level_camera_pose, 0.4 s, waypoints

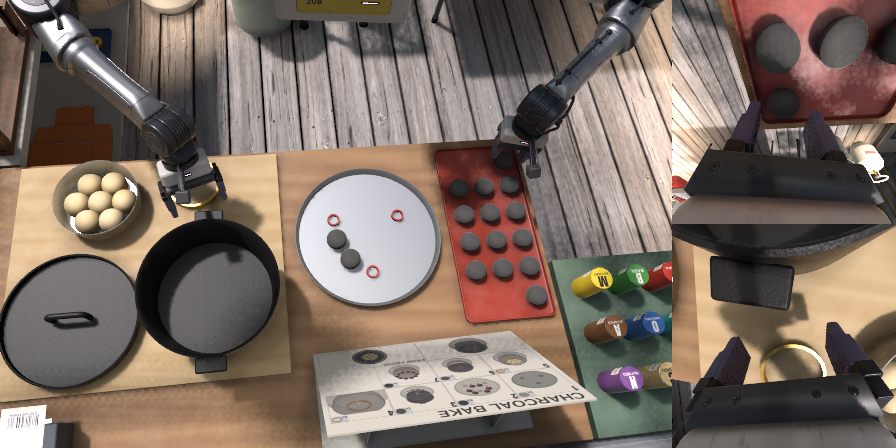R -227 986 438, 17 91 -38, -92 0 -40, 94. L 465 1015 591, 0 100 0, -99 0 16, 54. Base. Camera 1075, 6 93 37, 100 -6 0
R443747360517591462408500460094 L616754398500600500401500516054 B500500500

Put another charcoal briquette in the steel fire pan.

L616763398500600500401500516054
